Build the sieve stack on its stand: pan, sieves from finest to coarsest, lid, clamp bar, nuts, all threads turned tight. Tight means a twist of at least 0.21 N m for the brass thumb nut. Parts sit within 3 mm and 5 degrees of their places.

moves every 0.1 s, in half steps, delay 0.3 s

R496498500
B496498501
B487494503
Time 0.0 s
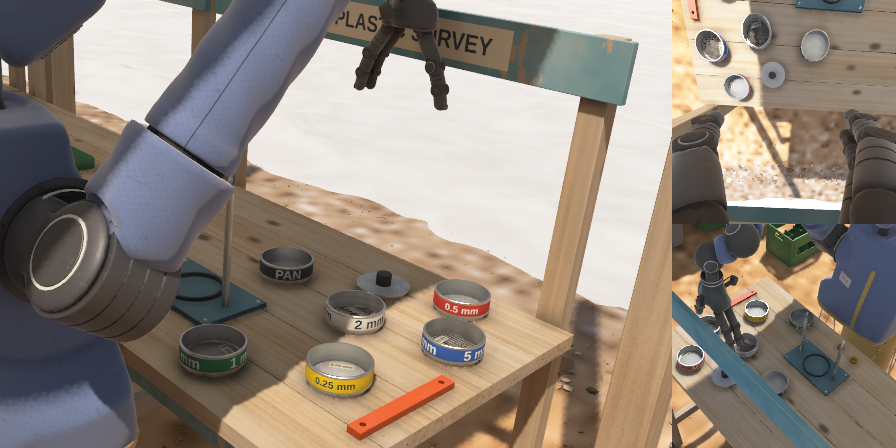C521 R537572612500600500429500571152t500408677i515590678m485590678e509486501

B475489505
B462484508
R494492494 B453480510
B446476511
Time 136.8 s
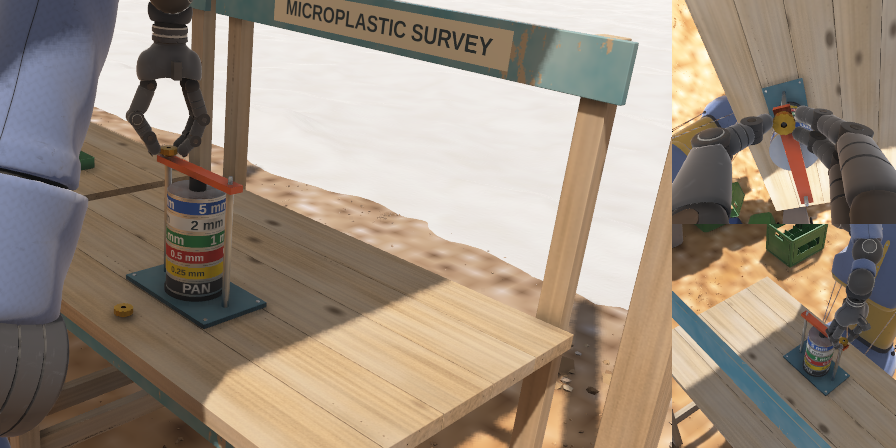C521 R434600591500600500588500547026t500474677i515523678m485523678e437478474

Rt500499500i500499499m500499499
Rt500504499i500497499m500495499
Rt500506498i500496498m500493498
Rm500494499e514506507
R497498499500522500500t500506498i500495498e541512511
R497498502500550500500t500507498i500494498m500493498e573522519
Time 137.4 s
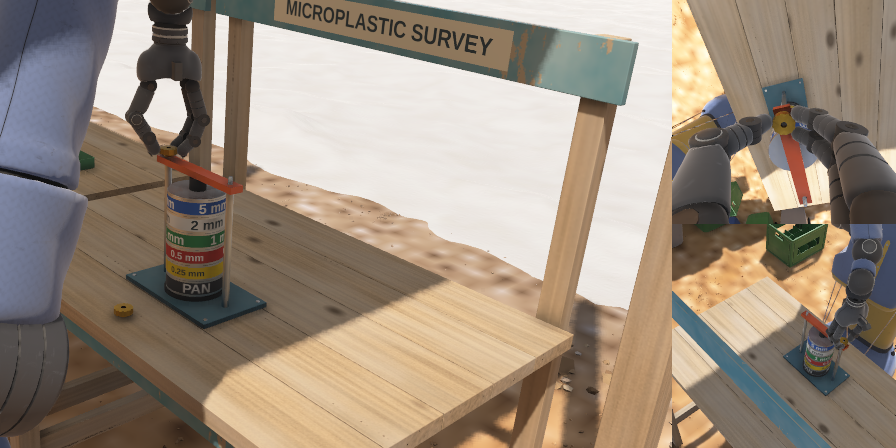C521 R434601591500600500588500547023t500474676i515518678m485521678e437478474

R497498502500580500500t500507498i500494498m500492498
R496498501500602500500t500508498i500493498m500491498e566528523
R496498501499614498500t500510497m500491497
R497498502499616498500i500493497m500490496
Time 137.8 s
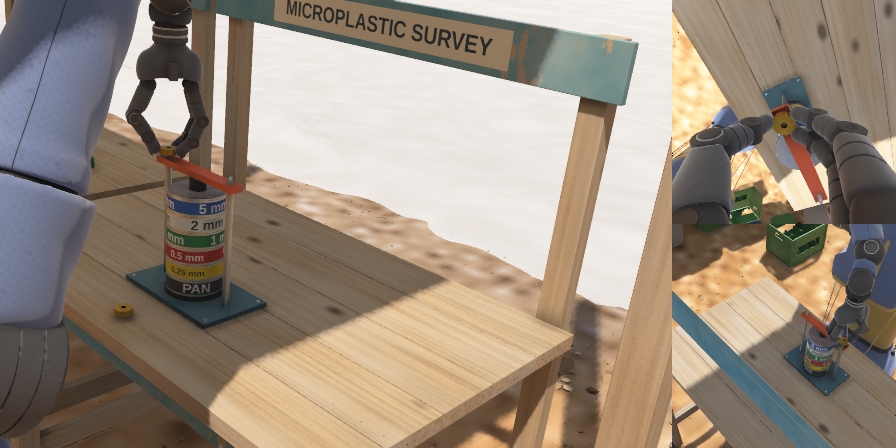C521 R434601591500600500599500517021t500475676i515517678m485520678e448481476

R495498503499616498500i500492497
R497498502500616500500m500489496
R497498502500614500500
R495498503502616499500
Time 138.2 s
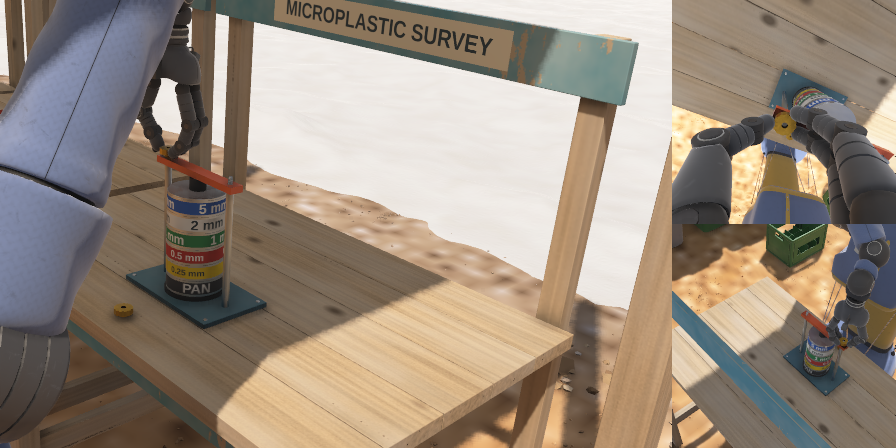C521 R434601592500600500585500447020t500476676i515517678m485521678e456485479

R495498503499614498500
R495496503499612498500e534536525
R496498505500606500500e524526518
R496496505502598499500
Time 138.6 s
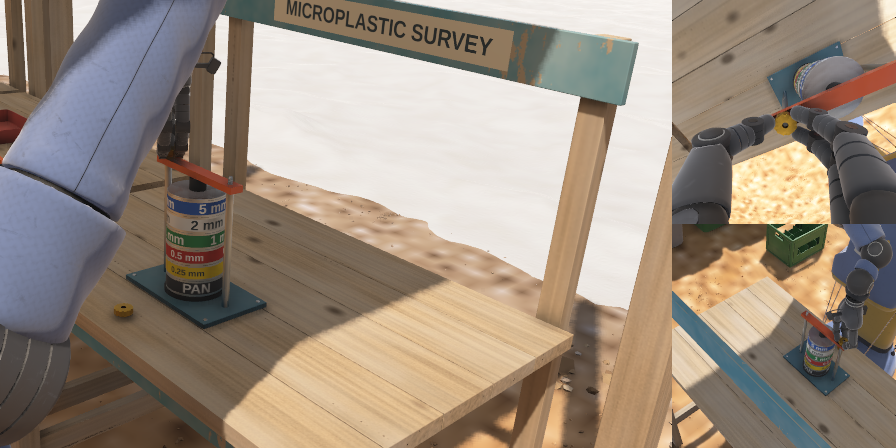C521 R434601591500600500508500400020t500477675i515518678m485522678e469493484

R496496505500592500500
R496498505500598500500
R496498505500606500500e528532520
R496498505502606499500
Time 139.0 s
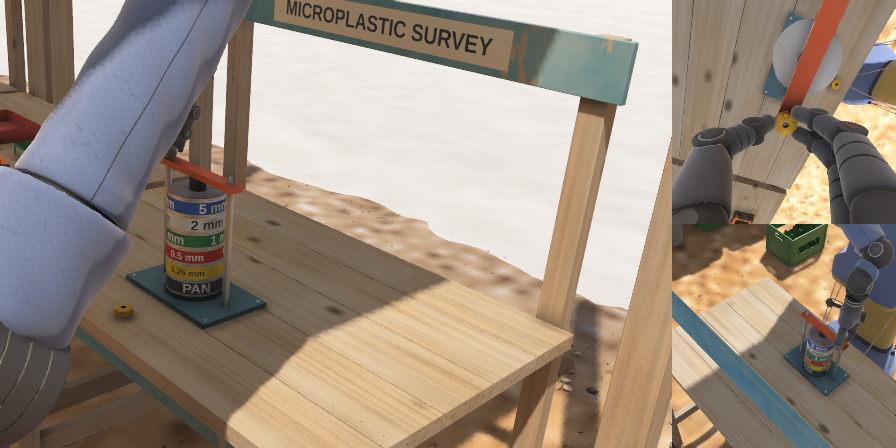C521 R435601591500600500447500415020t500477675i515519678m485522678e473497486

R496498505502606499500
R496496505500606500500
R497496507500608500500e521532520
R497498507500602500500
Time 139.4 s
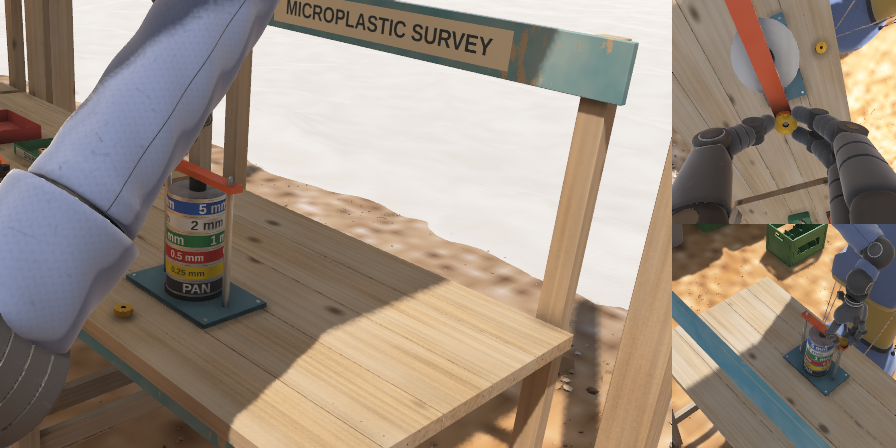C521 R435601591500600500402500482020t500477675i515519678m485521678e481505491

R499496506502594499500e515522512
R499498506502592499500e501502502
R498496504502590499500e497498499
R499496503500590500500
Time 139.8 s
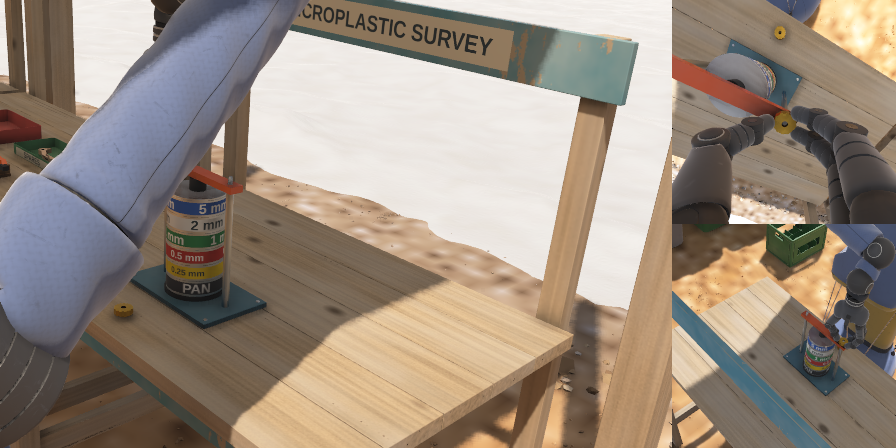C521 R434601590500600500415500552020t500476676i515518678m485520678e485511494

R501498504500586500500e499498498
R499496503500578500500e480468485
R499496503501560497500m500492498e475464481
R501496502502532499500
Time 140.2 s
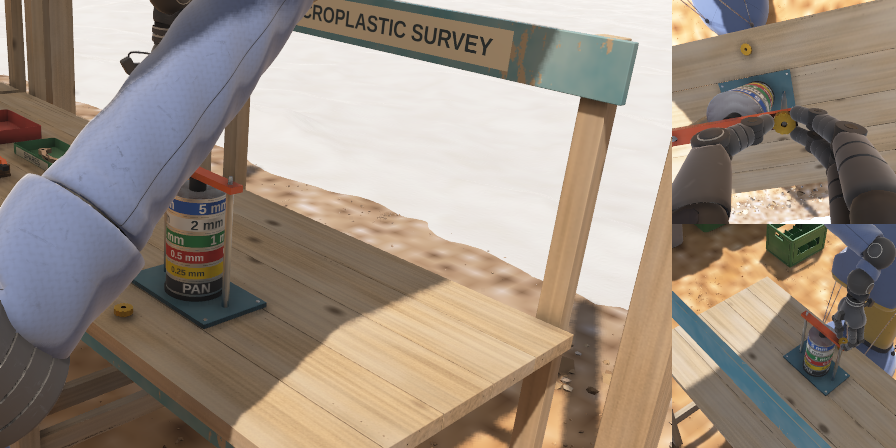C521 R434601591499600499463500593020t500475676i515517678m485519677e484510494

hold
hold
Rt500508498i500494498m500494498e497492495
R501494502500496500500t500503499i500498499m500498499
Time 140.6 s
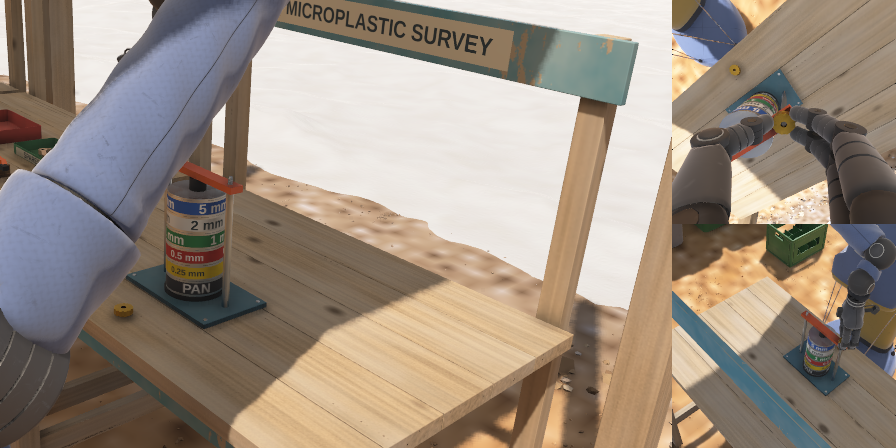C521 R434601591500600500489500599020t500475676i515517678m485519678e481506491

R501492502502472499500t500499500i500501500m500501500e486482490
R501492502502444499500t500498500i500502500m500502500e483478485
R503492501502418499500t500497500i500503500m500504500e477474484
R501496502500402500500t500496500i500503499m500505500e476474485
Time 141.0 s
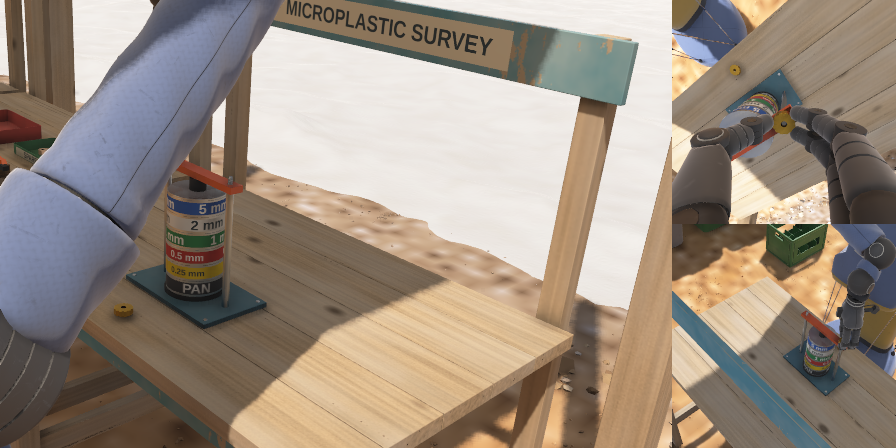C521 R434601591500600500482500598022t500474676i515518678m485520678e479503490

R498498501500396500500t500498500
R498498501500392500500t500502500e470472484
R500500500500390500500
R498498501502390499500e464470483
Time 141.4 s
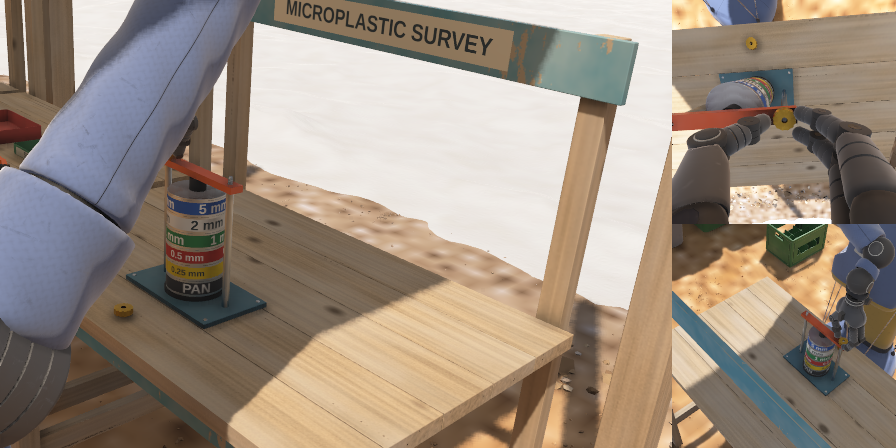C521 R435600591500600500425500567031t500470676i515523678m485524678e473497486

R498498501502390499500
R497498502500388500500i500497500e460472484
R497500502500386500500i500497499
R497500502500386500500i500496499
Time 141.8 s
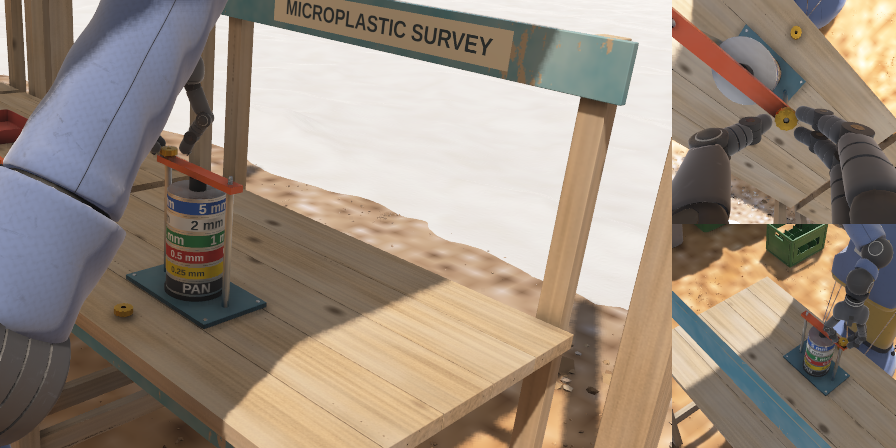C521 R435600591500600500400500493029t500473676i515524678m485525678e465490482

R498500501500384500500e456478484
R496498501500386500500i500495499
R496496501503384501500
R496498501501384502500i500495499
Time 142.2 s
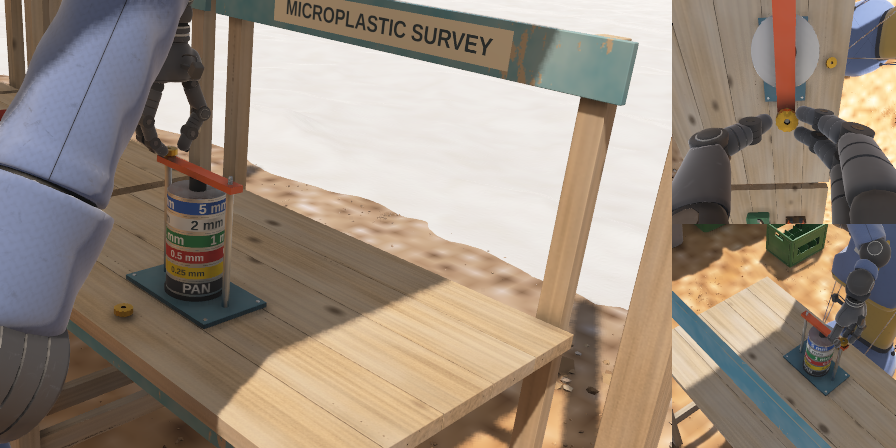C521 R435600592500600499438500422029t500473676i515524678m485525678e455484479

R497500499500386500500e453486491
R496500501500386500500
R494500499501390502500m500499500
R497498499501402502500
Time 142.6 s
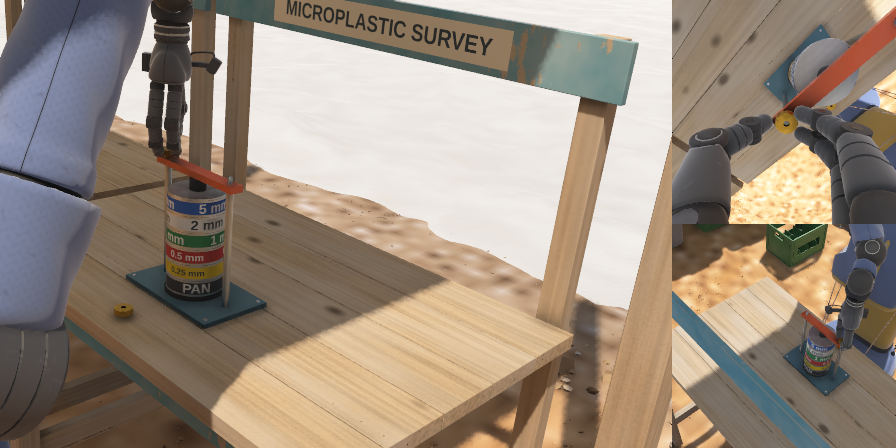C521 R434600592500600500506499400028t500473676i515522678m485525678e447481476

R496498498500410500500
R494500499500412500500i500501500e492500503
R496500498501412502500i500502501e513502505
R499502498501414502500i500502501e518504505
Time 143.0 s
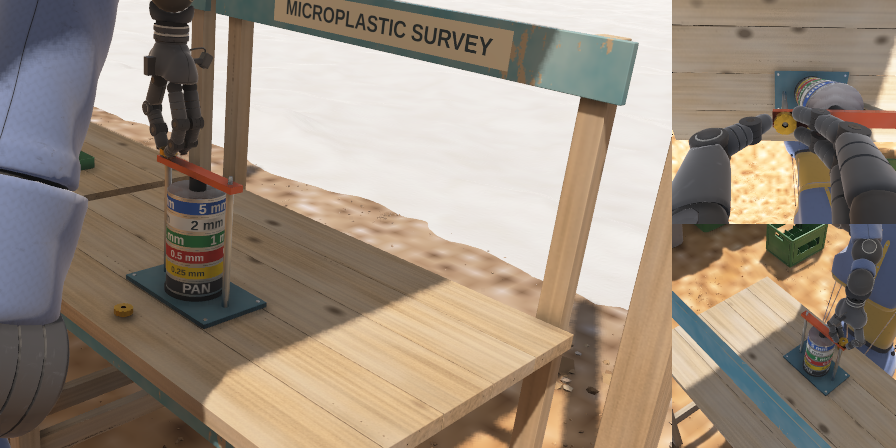C521 R434600592500600500573500432027t500473676i515520677m485525678e437478474

R496502498500412500500t500499500i500505501m500503500e511504505
R496502498500412500500i500498500m500497500e509506506
R496500498500416500500i500495500m500495500e513506505
R497500499500428500500i500495500m500495500e523508506
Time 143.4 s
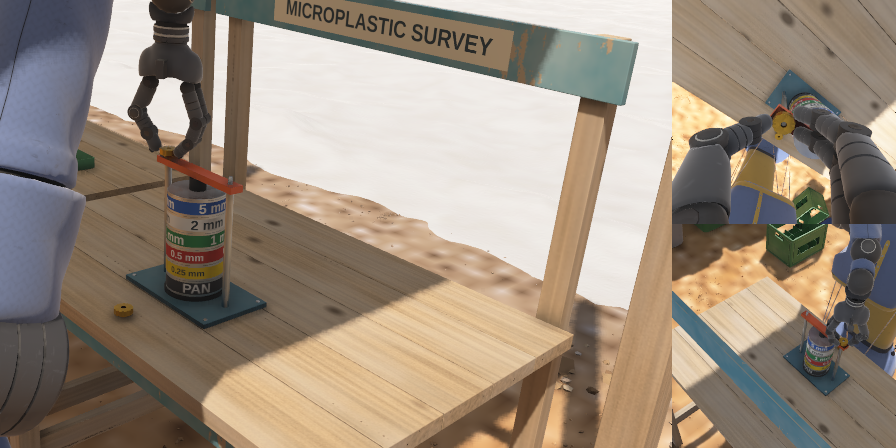C521 R434601591500600500600500496028t500473676i515522678m485525678e435478474

R497500499500454500500i500495500m500495500e522506507
R497500499500480500500i500495500m500499500
Ri500494500
Rt500506498i500495498m500495498
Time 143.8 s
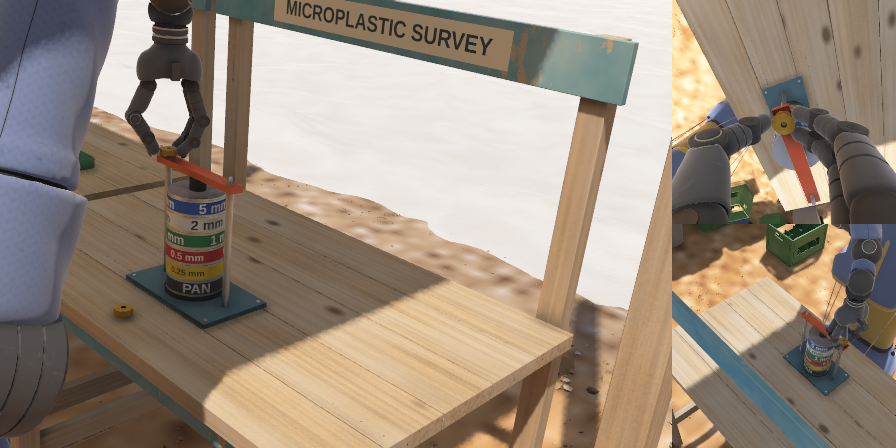C521 R434601591500600500590500543025t500472676i515519678m485521678e437478474

Rt500513496i500490495m500489496
Rt500520493i500484493m500484494
R497498499500502500500t500521492i500483492m500484493
R497498499500522500500t500516494i500486494m500487495e538512510
R497498499500550500500e573522519
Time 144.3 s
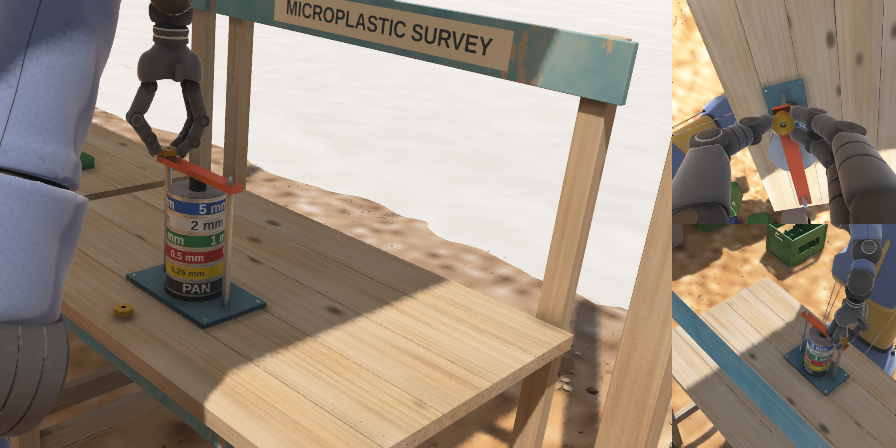C521 R434601591500600500588500547021t500474676i515517678m485519678e438478474

R496498501500580500500t500517494i500485494m500486495e581528523
R496498501499604498500t500520492i500483493m500484494
R496498501499614498500t500522491i500482492m500482493
R495498503500616500500t500523490i500481491m500481492
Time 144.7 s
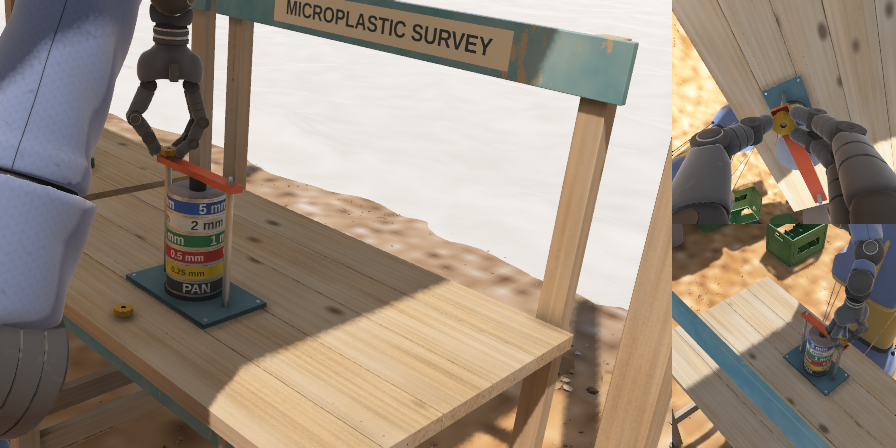C521 R434601591500600500599500516020t500475676i515516678m485519677e448481476

R495496503502616499500m500480492
R495496503500618500500
R495496503500616500500
R496496505500616500500
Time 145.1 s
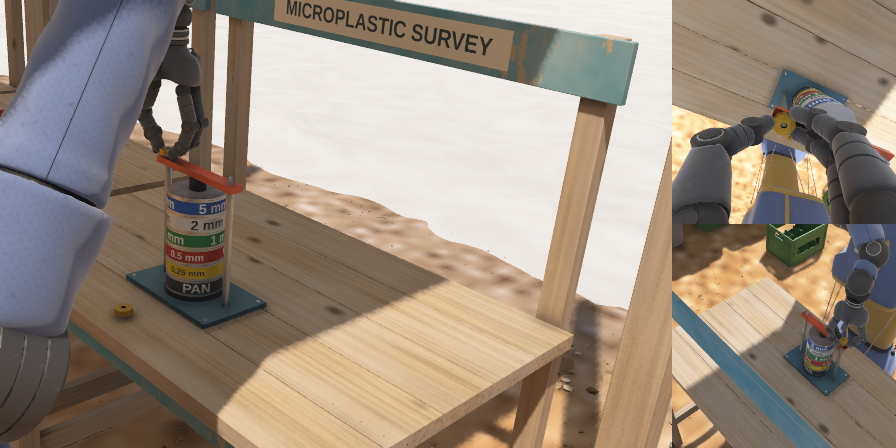C521 R434601591500600500579500438019t500476675i515516678m485519677e460487480

R496496505499616498500
R496496505500612500500e536534524
R496496505502606499500e526524517
R498496504502596499500
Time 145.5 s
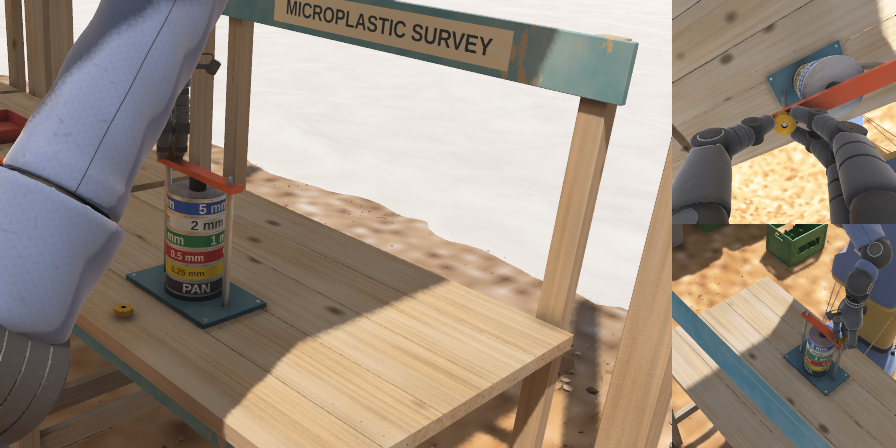C521 R434601591500600500508500400019t500477675i515517678m485520678e469494484

R499496506502592499500
R499496506500596500500e527530518
R499494506500604500500
R499496506502606499500t500520491i500478491m500478491
